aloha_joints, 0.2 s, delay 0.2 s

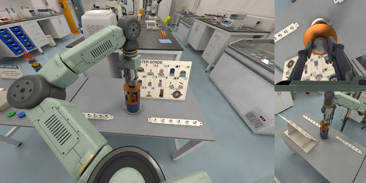R joints -45 105 64 108 66 109 156, 632 -87 263, 0 0 -100, 72 69 0, 36. Torso joints 611. Base. Camera 235 -20 583, 68 -17 -71, -24 -97 0
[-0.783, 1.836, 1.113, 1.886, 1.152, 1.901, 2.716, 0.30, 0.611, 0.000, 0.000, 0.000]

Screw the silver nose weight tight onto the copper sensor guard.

[-0.783, 1.835, 1.112, 1.886, 1.153, 1.902, 2.724, 0.39, 0.611, 0.000, 0.000, 0.000]
